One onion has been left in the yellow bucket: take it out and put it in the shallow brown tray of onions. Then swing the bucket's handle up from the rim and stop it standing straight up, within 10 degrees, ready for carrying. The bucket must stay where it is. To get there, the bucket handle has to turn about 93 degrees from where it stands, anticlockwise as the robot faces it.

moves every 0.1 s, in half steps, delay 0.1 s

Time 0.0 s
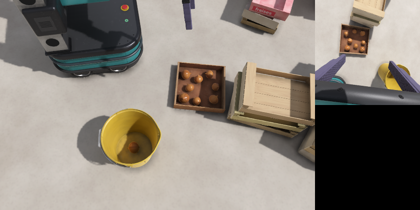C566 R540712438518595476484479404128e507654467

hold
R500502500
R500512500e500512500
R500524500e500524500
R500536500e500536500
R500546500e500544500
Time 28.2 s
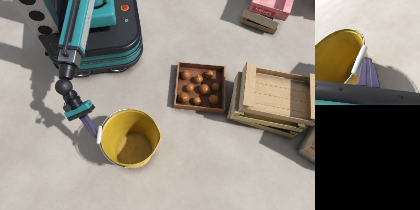C566 R435800339542566438410537478000e408750407

R519438499491484531500
R525442499491482531500
R530446499491482531500
R536450499492482531500
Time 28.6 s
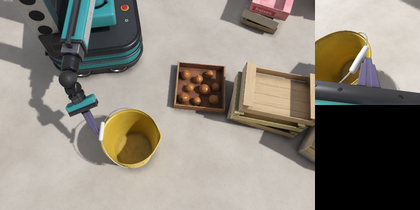C566 R439789339535571438407516466000e415739407

R542454499492482531500
R546458497492482531500
R549462499494482530500
R551466500494482530500
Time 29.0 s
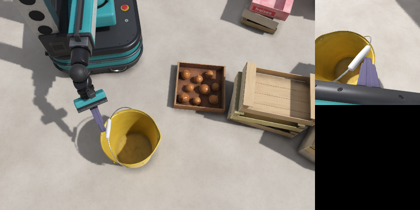C566 R448779339526574438412492454000e427729407

R553472499494482530500
R551478500495484527500
R545482500498488522500
R539486500498490518500
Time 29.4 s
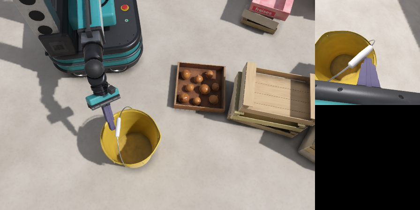C566 R459773339517577438422473444000e441722407

R532490499499492515500
R527494498499492513500
R521496498499494509500
R518498502498496507500
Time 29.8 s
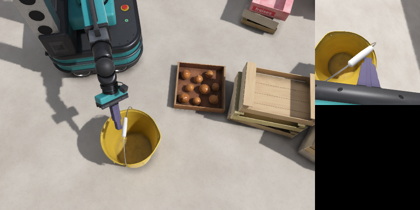C566 R466771339512578438429464440000e450719406

R513498501500496506500
R509498501
hold
hold
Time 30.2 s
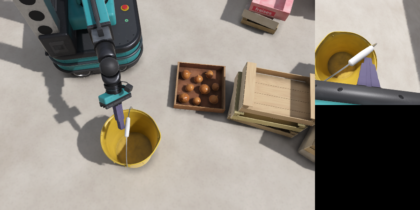C566 R468771339511578439431461439000e454719406

R485496499
R470492499
R458490501
R453488501
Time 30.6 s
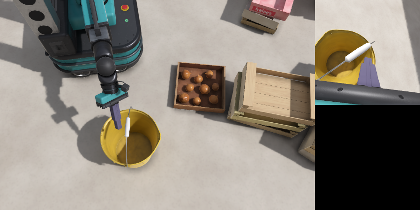C566 R464770339511578439431461439000e451718406

R460490500
R468492499
R483496500
hold
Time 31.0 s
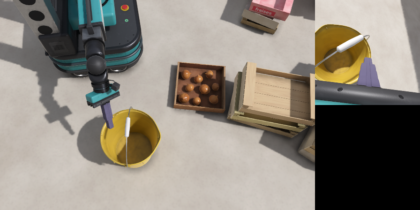C566 R456768339511578439431461439000e444717406

hold
R494486507498502501540
R487470511498502501540
R479454519500504500540
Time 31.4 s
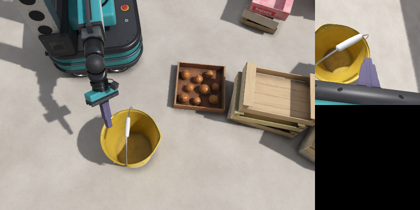C566 R455766340510578438431461439000e443716407

R474442523500504500540
R473438523500504500540
R474442523500504500540
R479454517500504500540
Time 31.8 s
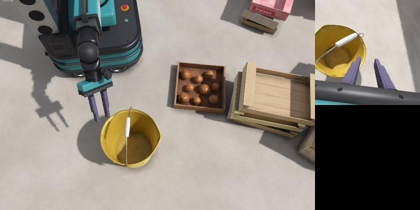C566 R449753345509578438429461441059e439704413

R485468512500502500540
R491484505501500502540
R498494501501500502529
hold
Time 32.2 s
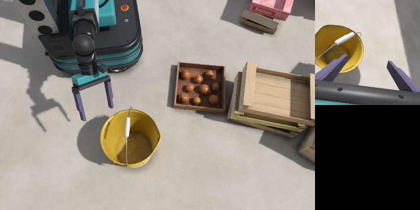C566 R446748347508578438429461442128e437700414

hold
hold
hold
hold
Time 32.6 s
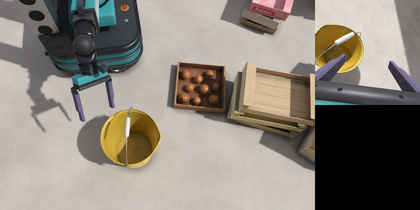C566 R447748347507578438429461442128e438700414

hold
hold
hold
hold
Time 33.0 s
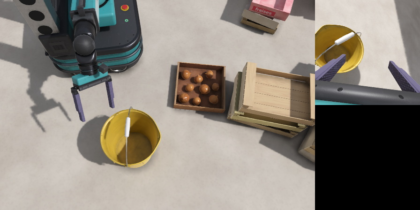C566 R447748347507578438429461442128e438700414

done
